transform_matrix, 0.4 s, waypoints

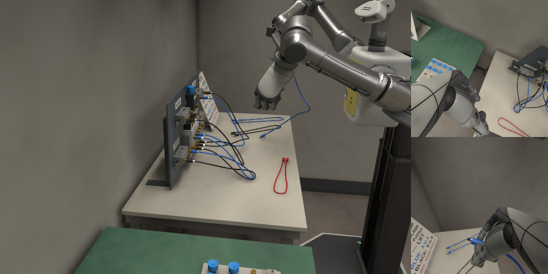R 443 -344 436, 52 -22 -83, -40 -92 0, 0, tips 18 40 121, 19 62 123, 7 49 67, -11 47 60. L 458 504 462, -13 -74 -67, -60 -48 64, 13, tips 16 -31 122, 18 -71 123, 7 -47 80, -11 -43 71. Base. Camera 471 1555 759, 16 -91 -37, -99 -17 0
right matrix: 0.756 -0.398 0.519 0.443 -0.331 -0.917 -0.221 -0.344 0.564 -0.005 -0.826 0.436; gripper: 0.000; thumb: 0.018 0.040 0.121; index: 0.019 0.062 0.123; middle: 0.007 0.049 0.067; ring: -0.011 0.047 0.060
left matrix: 0.789 -0.601 -0.128 0.458 -0.482 -0.477 -0.735 0.504 0.381 0.642 -0.666 0.462; gripper: 0.013; thumb: 0.016 -0.031 0.122; index: 0.018 -0.071 0.123; middle: 0.007 -0.047 0.080; ring: -0.011 -0.043 0.071
base: 0.000 0.000 0.000

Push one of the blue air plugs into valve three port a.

right matrix: 0.755 -0.413 0.509 0.424 -0.346 -0.911 -0.225 -0.282 0.557 -0.006 -0.831 0.402; thumb: 0.020 0.065 0.109; index: 0.024 0.037 0.106
left matrix: 0.789 -0.601 -0.127 0.458 -0.481 -0.476 -0.736 0.506 0.382 0.642 -0.665 0.462; gripper: 0.012; thumb: 0.017 -0.030 0.122
